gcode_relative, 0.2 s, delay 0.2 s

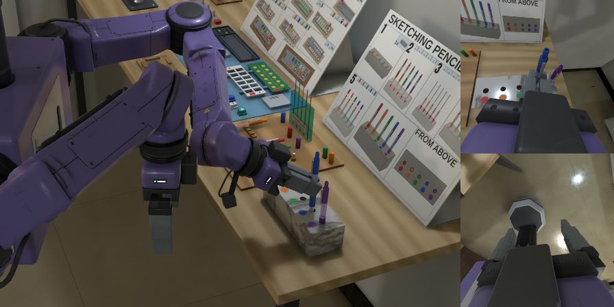R 341 -202 246, 0 0 -100, 0 -100 0, 94. L 580 75 115, 85 15 -50, 17 -99 0, 11. Base. Camera 442 -1065 953, -1 83 -56, 100 2 2

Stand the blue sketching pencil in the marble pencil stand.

T2 G91 G1 X-0.1 Y-0.4 Z-9.8 A0.0 B0.0 C0.0 S0.0
